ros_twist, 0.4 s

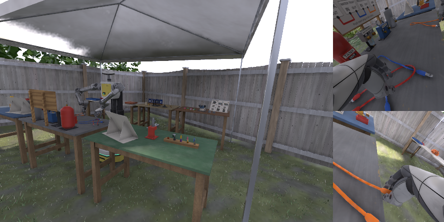R 261 -424 32, 12 -5 -99, -52 -85 -2, 6, tips 17 38 134, 26 62 136, 7 60 134, -11 43 71. L 438 169 86, -16 -13 -98, -71 71 2, 24, tips 15 -31 134, 26 -71 136, 7 -71 135, -11 -43 71. Base. Camera 1855 1883 586, -90 -40 -19, -41 91 4

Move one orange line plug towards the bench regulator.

right_twist: {linear: {x: 0.093, y: 0.093, z: 0.003}, angular: {x: 0.00, y: -0.02, z: -0.55}}
right_gripper: {position: 0.000}
right_thumb: {thumb_x: 0.004, thumb_y: 0.025, thumb_z: -0.011}
right_index: {index_x: -0.003, index_y: -0.015, index_z: -0.006}
right_middle: {middle_x: -0.002, middle_y: -0.013, middle_z: -0.005}
right_ring: {ring_x: 0.000, ring_y: 0.000, ring_z: -0.009}
left_twist: {linear: {x: 0.000, y: 0.002, z: -0.001}, angular: {x: 0.00, y: 0.00, z: 0.00}}
left_gripper: {position: 0.024}
left_thumb: {thumb_x: 0.000, thumb_y: 0.000, thumb_z: 0.000}
left_index: {index_x: 0.000, index_y: 0.000, index_z: 0.000}
left_middle: {middle_x: 0.000, middle_y: 0.000, middle_z: 0.000}
left_ring: {ring_x: 0.000, ring_y: 0.000, ring_z: 0.000}
cmd_vel: {linear: {x: 0.000, y: 0.000}, angular: {z: 0.000}}
